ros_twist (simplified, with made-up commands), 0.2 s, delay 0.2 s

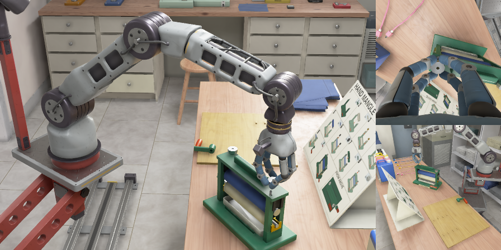R 390 -685 226, -1 1 -100, 7 100 1, 2, tips 19 -10 146, 18 9 146, -18 9 146, -18 -9 146. Base. Camera -551 -1165 947, 68 55 -47, 63 -78 -1

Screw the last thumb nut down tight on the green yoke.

twist: {linear: {x: -0.003, y: 0.000, z: -0.036}, angular: {x: 0.00, y: 0.00, z: 0.00}}
gripper: {position: 0.002}
thumb: {thumb_x: 0.000, thumb_y: 0.000, thumb_z: 0.000}
index: {index_x: 0.000, index_y: 0.000, index_z: 0.000}
middle: {middle_x: 0.000, middle_y: 0.000, middle_z: 0.000}
ring: {ring_x: 0.000, ring_y: 0.000, ring_z: 0.000}
cmd_vel: {linear: {x: 0.000, y: 0.000}, angular: {z: 0.00}}
